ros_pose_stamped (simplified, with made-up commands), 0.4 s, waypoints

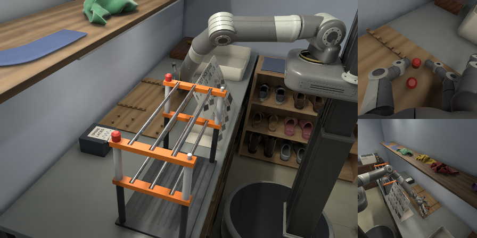R 725 -250 32, 41 -72 -56, -83 -55 10, 37, tips 0 -31 175, 30 124 157, 0 30 178, -30 125 157. Base. Camera 262 1267 820, 22 -81 -54, -95 -30 5
pose: {position: {x: 0.7250, y: -0.2501, z: 0.0316}, orientation: {x: 0.790, y: -0.396, z: 0.389, w: 0.261}}
gripper: {position: 0.0371}
thumb: {thumb_x: 0.0000, thumb_y: -0.0308, thumb_z: 0.1753}
index: {index_x: 0.0303, index_y: 0.1244, index_z: 0.1573}
middle: {middle_x: 0.0000, middle_y: 0.0296, middle_z: 0.1778}
ring: {ring_x: -0.0303, ring_y: 0.1246, ring_z: 0.1567}
base: {forward: 0.0000, left: 0.0000, turn_left: 0.000}

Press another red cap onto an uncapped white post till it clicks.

pose: {position: {x: 0.7249, y: -0.2499, z: 0.0305}, orientation: {x: 0.790, y: -0.396, z: 0.388, w: 0.262}}
gripper: {position: 0.0059}
thumb: {thumb_x: 0.0000, thumb_y: -0.0210, thumb_z: 0.1759}
index: {index_x: 0.0303, index_y: 0.1235, index_z: 0.1577}
middle: {middle_x: 0.0000, middle_y: 0.0186, middle_z: 0.1778}
ring: {ring_x: -0.0303, ring_y: 0.1247, ring_z: 0.1567}
base: {forward: -0.0001, left: 0.0000, turn_left: 0.000}
